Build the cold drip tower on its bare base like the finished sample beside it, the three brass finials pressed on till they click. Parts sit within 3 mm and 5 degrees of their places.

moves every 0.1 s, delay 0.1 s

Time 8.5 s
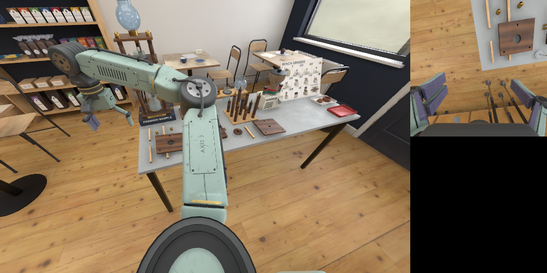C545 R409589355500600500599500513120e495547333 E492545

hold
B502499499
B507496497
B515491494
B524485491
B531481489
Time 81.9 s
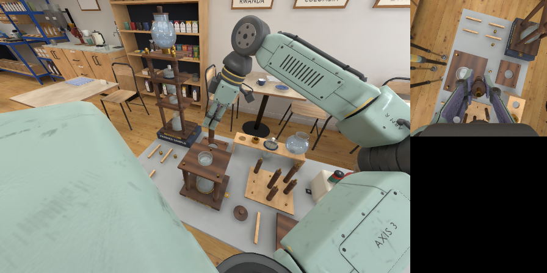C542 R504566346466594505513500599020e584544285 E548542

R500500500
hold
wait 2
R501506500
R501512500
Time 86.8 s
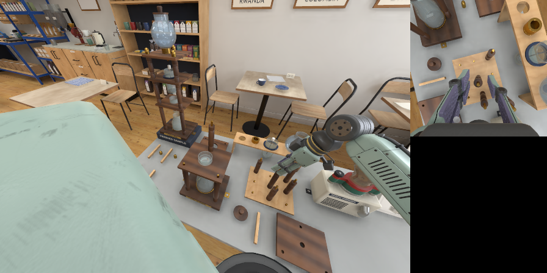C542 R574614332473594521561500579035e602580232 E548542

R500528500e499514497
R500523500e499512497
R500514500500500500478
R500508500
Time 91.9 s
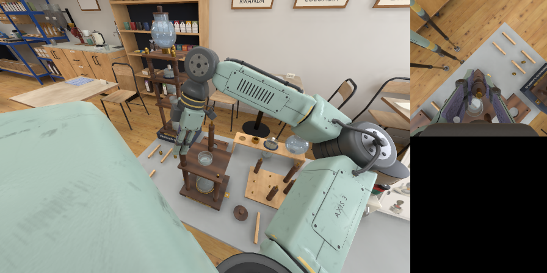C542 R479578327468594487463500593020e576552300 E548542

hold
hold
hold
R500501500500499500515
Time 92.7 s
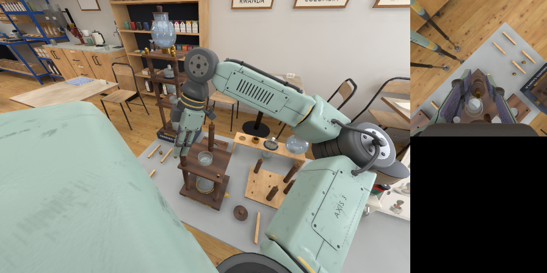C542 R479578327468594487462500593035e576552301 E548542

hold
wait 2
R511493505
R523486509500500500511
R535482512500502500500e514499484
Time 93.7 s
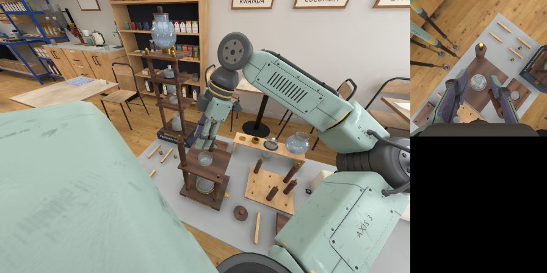C542 R499573331466594492476500597046e584553291 E548542

R553517489500530499500e531512438
R552517489500530500500e525512437
R553517489500530500500e520513436
R554518488499530500500e514512437
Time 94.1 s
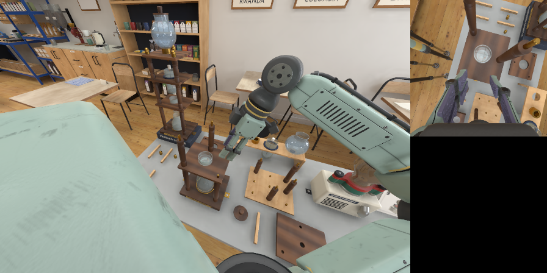C542 R521580326466594507519500598046e598559265 E548542

R553517490499530499500
R554518494499531499500
R554518499500531499500
R554518506500530500500e498505463
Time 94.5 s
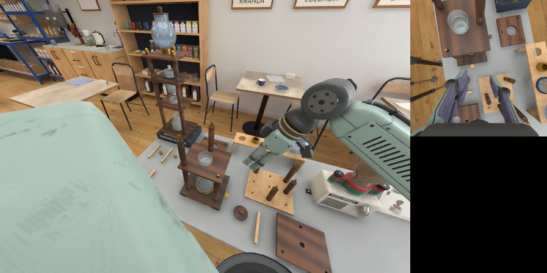C542 R546588323473594522563500578046e602566236 E548542

R553517513500530500500e497499472
R553517517500531499500
R552517518500530499500
R552517519500530499500
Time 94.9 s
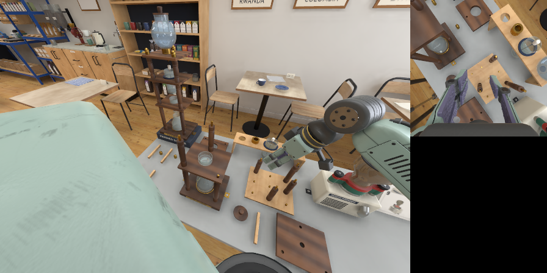C542 R568596329484594531590501544046e601566227 E548542

R551517519500530499500e499495498
R551517519500530499500e499492501
R550515518500529499500e500494505
R541513515501524499500e500496507
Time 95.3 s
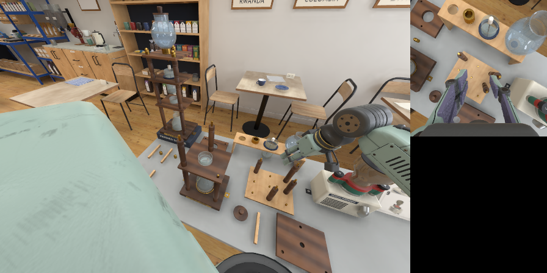C542 R589603336498594534600501503046e601564228 E548542

R530510511501518499500
R516505507500510499500
hold
R500499501
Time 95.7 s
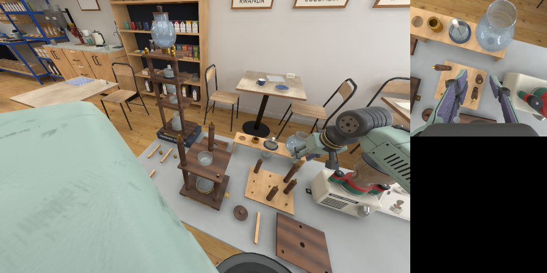C542 R597605339504594534599500486046e601564229 E548542

hold
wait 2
R500510501500500500490
R501521501
R501529501
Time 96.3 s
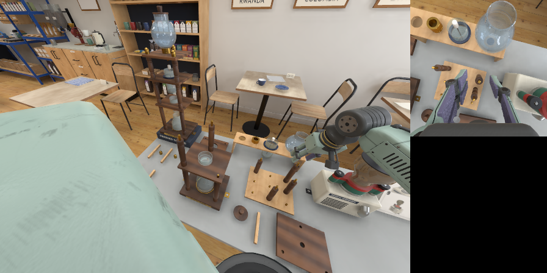C542 R597607339505594534599500486044e601566230 E548542

R501531501e502516497
R500531500e502514497
R500528500e501513496
R500522500e501510498
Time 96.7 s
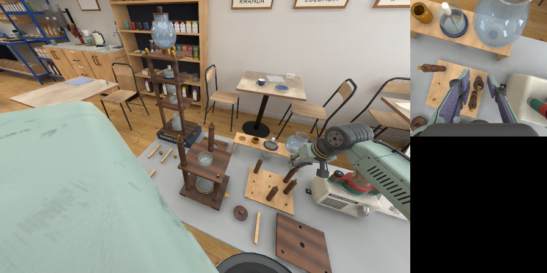C542 R597619339505594534599500486036e602571229 E548542

R500515500500500500478e500506500
R500508500
hold
R500500500
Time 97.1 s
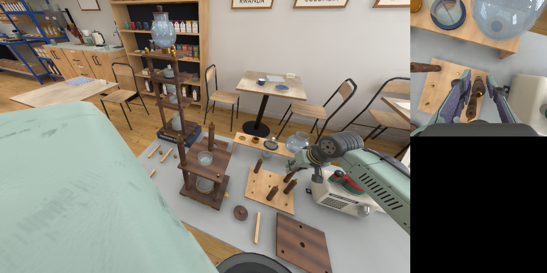C542 R597625339505594534599500486024e602573229 E548542

hold
hold
R499493500500500500493
R498486500500499500504
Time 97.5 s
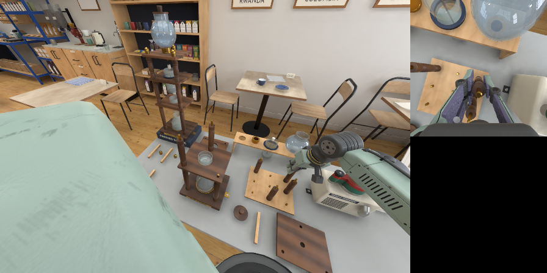C542 R597625339505594534599500486020e602573229 E548542

R489477497500495500500
R478472494500491500500
R466470491500486500500e498487496
R458471489500482500500e498487497
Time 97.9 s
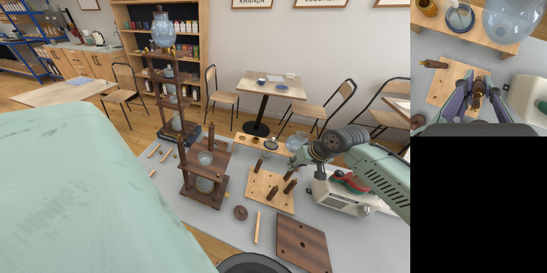C542 R591616338502594534600500495020e601569227 E548542

R454472488500480501500e499491496
R452472487500479501500e499492500
R453472487500479501500e499492504
R452471488499479500500
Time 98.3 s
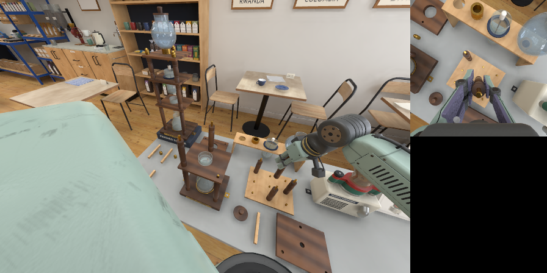C542 R575606333494594534598500519020e601566227 E548542

R452471488499480500500
R452472488500480501500
R452472487500479501500e500491516
R453472487500479501500e499488519
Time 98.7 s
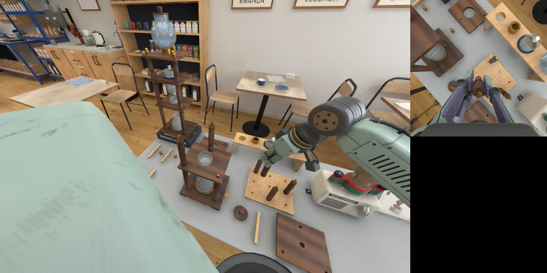C542 R555594328485594531589499546020e601563231 E548542

R452471487499479501500e498485524
R453472488499480501500e498486527
R453472488500480501500e496485529
R453472488500480501500e495485532
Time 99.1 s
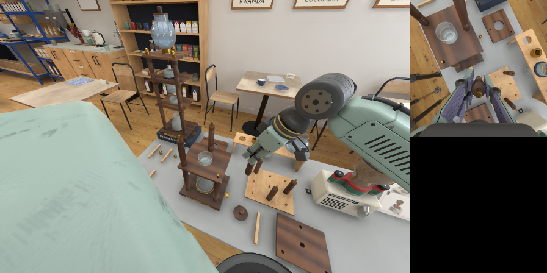C542 R534581322476594524569500572020e600555242 E548542

R453471488500479501500e493484535
R454472488500480501500e490482536
R464479490500484500500
R473484493500489501500
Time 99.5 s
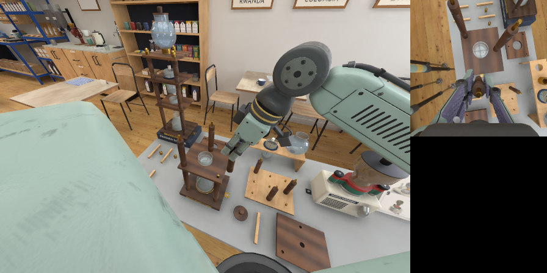C542 R517571318470594517549500587020e598549253 E548542

R485490497500494501500
R494496499499497501500
R498499499
hold
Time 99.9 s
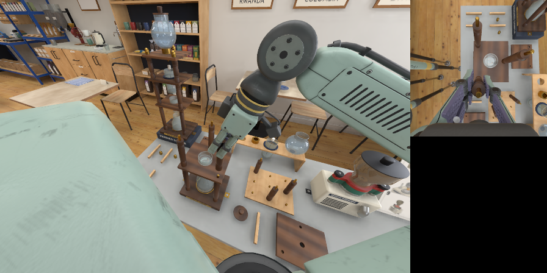C542 R509566316468594513539500592020e595546259 E548542

R500500500
hold
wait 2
R500506500
R501512499
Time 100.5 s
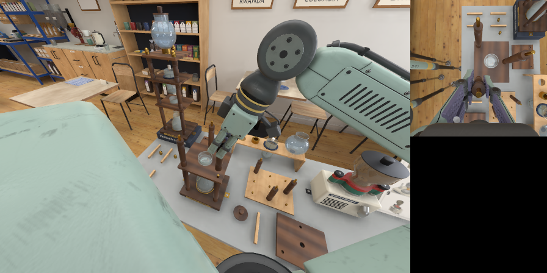C542 R509567316468594513539501592020e595547260 E548542

R501517499
R501518500e503507496
R500517500
R500514500
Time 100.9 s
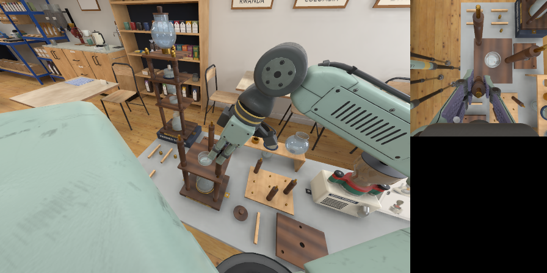C542 R510574316468594513539501592020e597550258 E548542

R500511500
R500510500
hold
hold
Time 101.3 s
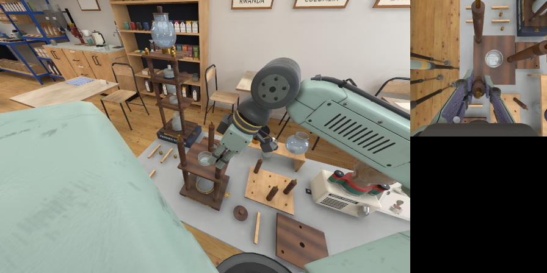C542 R509578316468594513539501592020e598552258 E548542

hold
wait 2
R500501500500500499515
hold
hold
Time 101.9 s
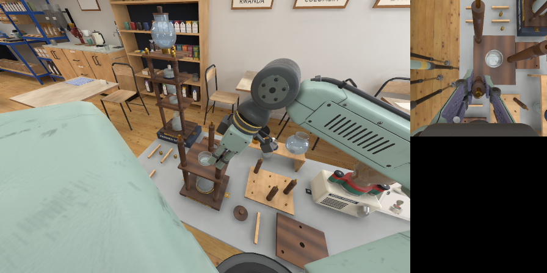C542 R510578316468594513539500592021e598552258 E548542

hold
hold
hold
hold
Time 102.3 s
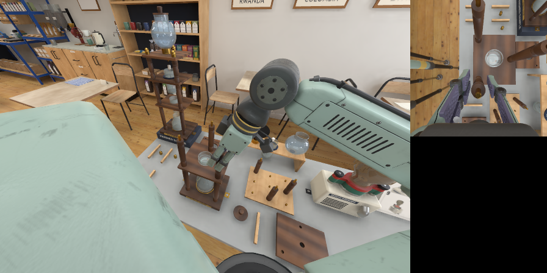C542 R510578316469594513539500592035e597552258 E548542

hold
R502499500
R511493496
R521487492500500500521
R530480489500501500500e506506475
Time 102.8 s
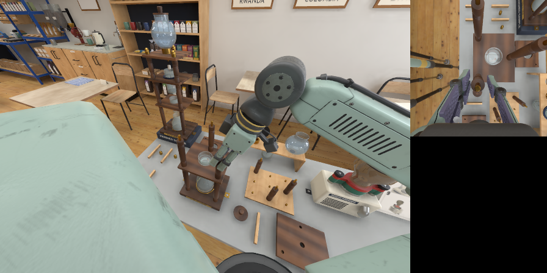C542 R512576314469594513539500592035e598553257 E548542

R533477492500504500500e504502474
R530479510500515500500e498488480
R524486529499527499500e493476488
R522502539498534498500e491473493
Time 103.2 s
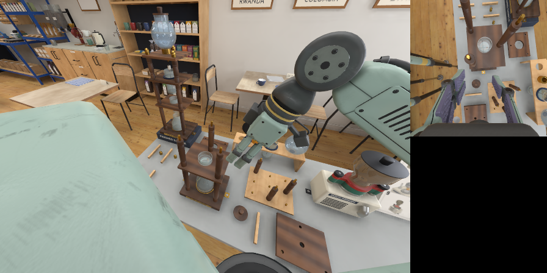C542 R526567317472594519557501582056e598550247 E548542

R522517541498535499500e492478496
R524526542498536499500e496489505
R523529542498535500500e499500516
R522531541499535500500e501510525
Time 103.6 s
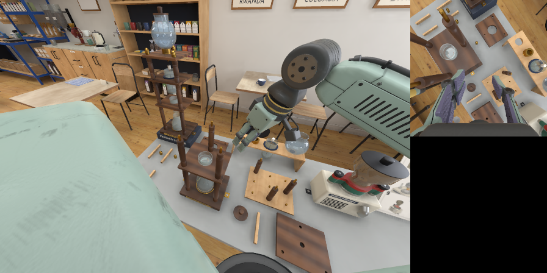C542 R534575332483595525586502551056e596544247 E548542

R522531542499536500500e499505525
R522531541499536500500e497505528
R522530541499535500500e496507531
R522532542499536500500
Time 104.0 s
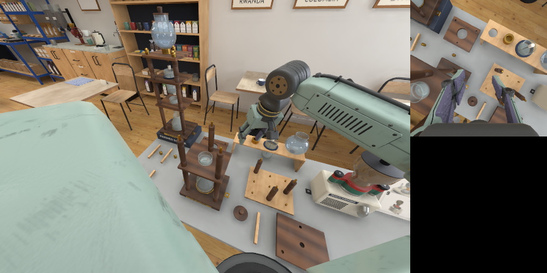C542 R545589351497596528600504497056e596548260 E548542

R520532542499536500500
R506530539499535500500e487503541
R490530538499535501500e484512550
R477531537499536501500
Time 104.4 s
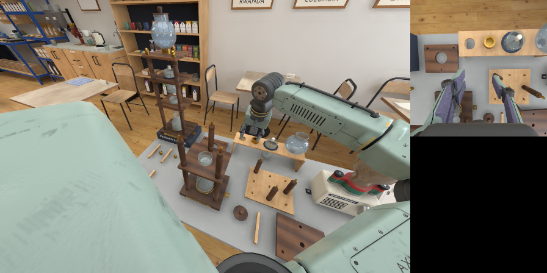C542 R548601367509597523586504450056e591550277 E548542

R472532537500536501500
R470530537500535501500
R469531537500536502500
R469532537500536502500e461513549
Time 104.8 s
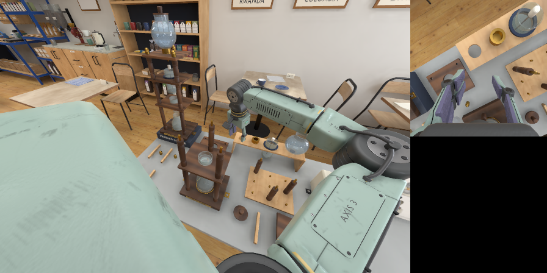C541 R538612380516597516556504417056e582553293 E548542

R470532536501535502500e460513543
R470531536502535502500
R470531535502535502500
R470531536501535502500
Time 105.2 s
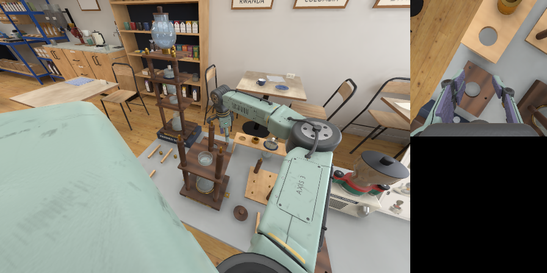C542 R525626397519598506502505400056e561562316 E548542

R471529534501533502500
R476524527501526501500
R482518519502519500500
R490510510502510500500
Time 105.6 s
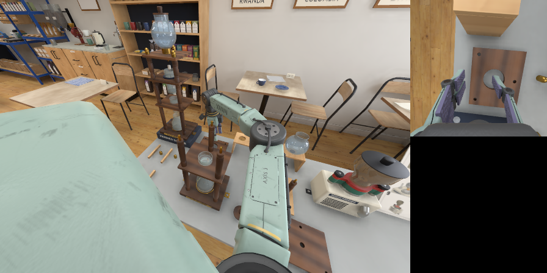C542 R517635407518598499467505406056e545569325 E548542

hold
hold
hold
R500500501500500500500
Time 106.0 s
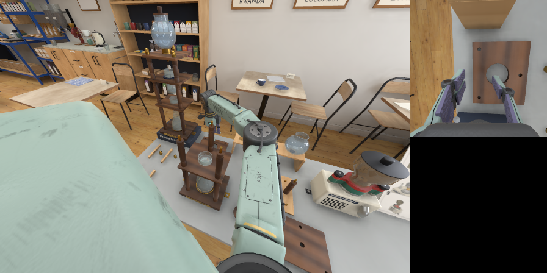C542 R515637409518598499462506408056e541571327 E548542

hold
hold
hold
R500508500e500502500
R501516500e500504500
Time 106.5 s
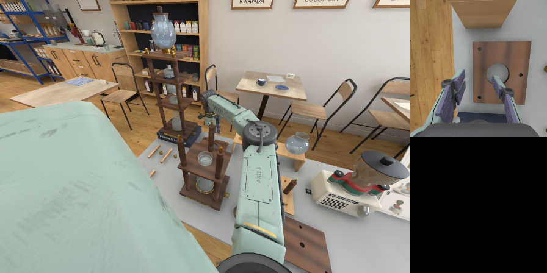C542 R515637409518598499462506408056e541572327 E548542

R501522500
R501521500
R500516500
R500511500500500501472
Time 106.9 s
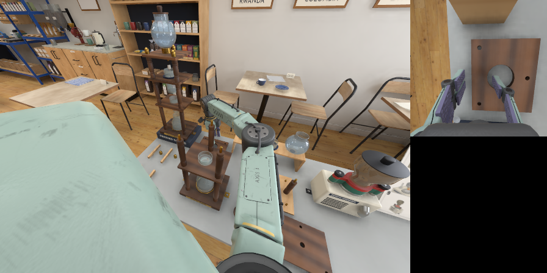C542 R515645409518598499462506408056e541575327 E548542

R500507500
R500503500500500500500
R500501500
hold
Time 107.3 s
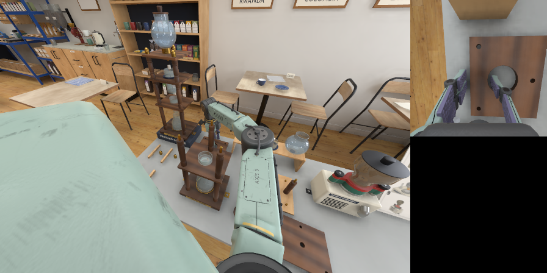C542 R515647409518598499462506408042e540576328 E548542

hold
hold
R500490499500499500500
R499477497499495500492
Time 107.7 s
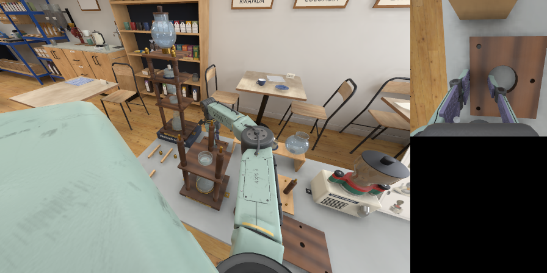C542 R515647409518598498462506408036e541576328 E548542

R497461491498486501500e511476495
R495453483496476502500e517472492
R495448479495469503500e522470487
R495450477495467503500e522473485
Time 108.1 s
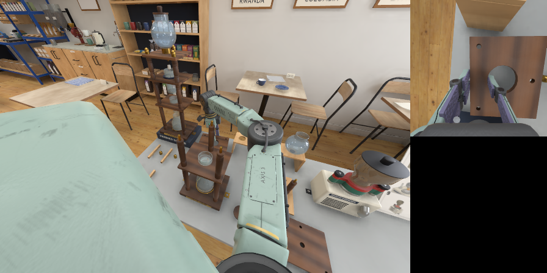C542 R514634405517599500480503402035e545568325 E548542

R497452476496465504500e523475484
R498454474497465504500e525479482
R501455473498464504500e526480480
R502457473499464504500e525483480
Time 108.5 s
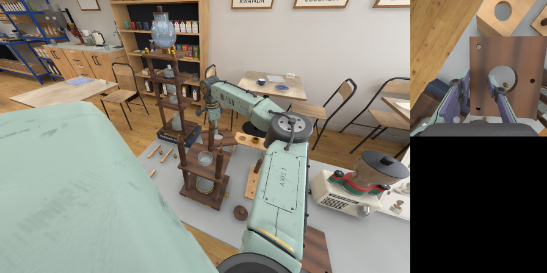C542 R513614396512599503528499404035e555558318 E548542

R504458473500464503500e526484477
R505459472501465503500e526486475
R507458471503465503500e526488474
R508456470503465502500e524488473
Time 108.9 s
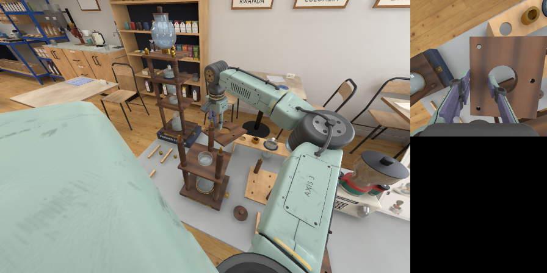C542 R515595383504600509575503434035e569550306 E548542

R507454470503466500500e519487476
R505453469503467499500e515487478
R501453469503468498500e510488482
R498454468503468497500e506488485
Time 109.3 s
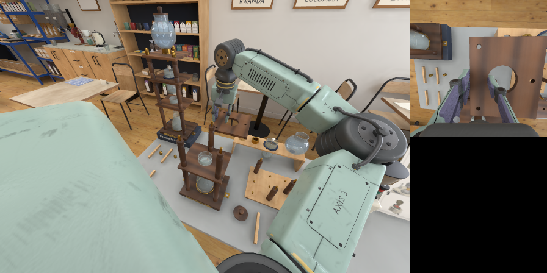C542 R517577370497599515597506476035e576545297 E548542

R492459466501467497500e503490490
R488465464500465498500e501493494
R485473464499464499500
R483480463499464499500e500500500
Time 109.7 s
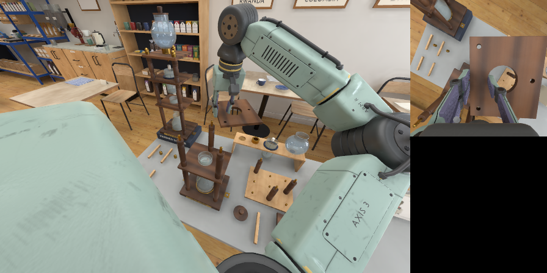C542 R514560356493599516597503524035e577543293 E548542

R482487464498465500500e501494495
R480493464498464501500e502498497
R480498464499464502500e503501497
R481502467499465502500e503502498
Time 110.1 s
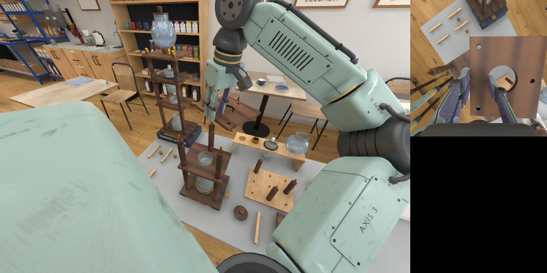C542 R506556342486599509573504568035e579542292 E548542

R484503472499470502500e501505502
R488503479499477502500e500509506
R492503487499486501500
R496501493500493500500
